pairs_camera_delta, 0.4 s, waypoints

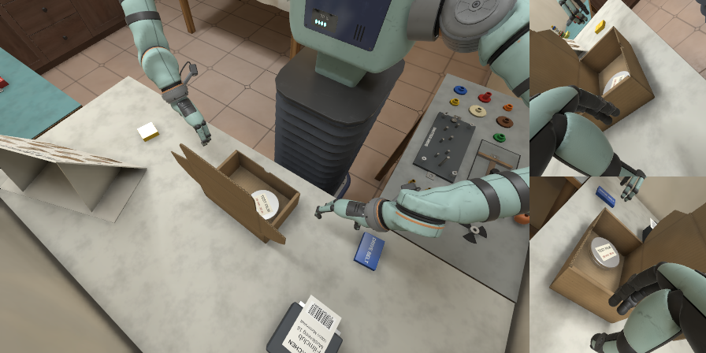R -177 -117 693, 2 50 87, 59 69 -41, 33, tips 13 16 105, 17 62 105, 3 62 105. L 178 103 595, 0 49 87, 92 34 -19, 78, tips 13 6 105, 18 -85 106, 3 -84 105. Base. Camera 684, -2 -49 -87

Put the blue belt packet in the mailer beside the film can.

R: position x=+0 y=+0 z=+0 grip=+1 thumb thumb_x=+0 thumb_y=+0 thumb_z=+0 index index_x=+1 index_y=+1 index_z=+1 middle middle_x=+0 middle_y=+0 middle_z=+0 | L: position x=+80 y=+42 z=-9 rotation rx=+0.2 ry=+3.0 rz=+3.4 grip=-1 thumb thumb_x=+0 thumb_y=-1 thumb_z=+0 index index_x=+0 index_y=+0 index_z=+0 middle middle_x=+0 middle_y=+0 middle_z=+1 | base forward=+0 left=+0 turn_left=+0.0
